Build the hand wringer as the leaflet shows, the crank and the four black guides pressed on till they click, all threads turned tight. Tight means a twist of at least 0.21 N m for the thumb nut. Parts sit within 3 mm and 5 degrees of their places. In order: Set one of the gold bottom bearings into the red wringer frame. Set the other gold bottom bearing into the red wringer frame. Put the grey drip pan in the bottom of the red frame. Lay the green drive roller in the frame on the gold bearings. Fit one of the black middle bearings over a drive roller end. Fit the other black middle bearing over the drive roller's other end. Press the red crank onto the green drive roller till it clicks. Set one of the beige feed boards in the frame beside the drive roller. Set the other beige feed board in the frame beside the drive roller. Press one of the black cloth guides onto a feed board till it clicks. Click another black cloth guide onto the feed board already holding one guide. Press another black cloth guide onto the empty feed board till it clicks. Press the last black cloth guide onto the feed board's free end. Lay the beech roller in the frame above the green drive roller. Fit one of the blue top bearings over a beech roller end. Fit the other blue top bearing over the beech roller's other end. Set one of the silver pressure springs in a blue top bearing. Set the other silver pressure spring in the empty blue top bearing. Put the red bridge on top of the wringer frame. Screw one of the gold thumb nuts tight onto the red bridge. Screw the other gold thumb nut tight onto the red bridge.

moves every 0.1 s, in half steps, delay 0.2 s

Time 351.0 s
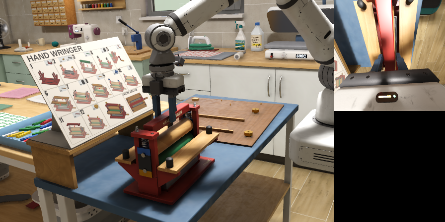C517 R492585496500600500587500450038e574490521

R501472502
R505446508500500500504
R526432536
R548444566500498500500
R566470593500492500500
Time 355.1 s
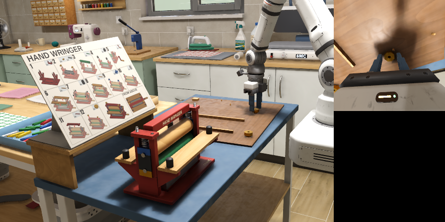C517 R588627634500600500574500567042e609486592

R500500500500500500493
hold
hold
R500498500500500500493
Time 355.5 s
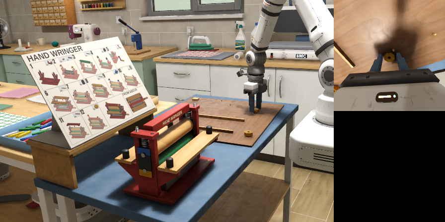C517 R588627634500600500574500567036e609486593

hold
R500498500500500500493
hold
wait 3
R500476500
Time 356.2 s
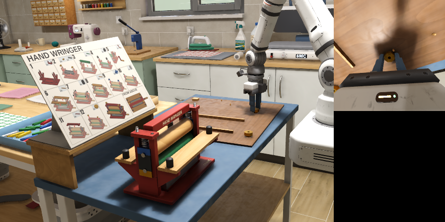C517 R588627634500600500574500567031e609486593

R497450495
R485426474500494500500
R470418450500486500500
R451420429500466500500
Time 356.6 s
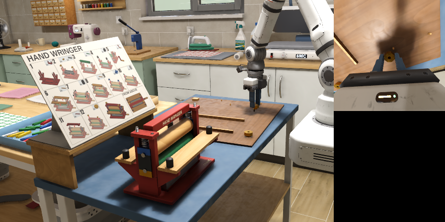C517 R588620634500600500574500568031e610484589

R440432412500446500500
R436444406500426500500
R439454406499414498500
R444460415497408499500
